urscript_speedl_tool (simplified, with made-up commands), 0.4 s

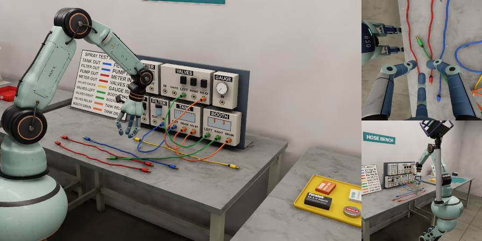R -220 617 1517, -27 96 -5, 88 27 39, 25, tips 0 -21 147, 18 10 147, -18 11 147. Base. Camera 748, 0 35 94, 100 -1 0

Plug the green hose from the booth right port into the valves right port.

speedl(in_tool([0.013, 0.006, 0.169, 0.81, 0.34, 0.98]), a=5)
rq_move(209)
set_thumb([0.000, 0.000, 0.000])
set_index([0.000, 0.000, 0.000])
set_middle([0.000, 0.000, 0.000])
set_base([0.000, 0.000, 0.000])
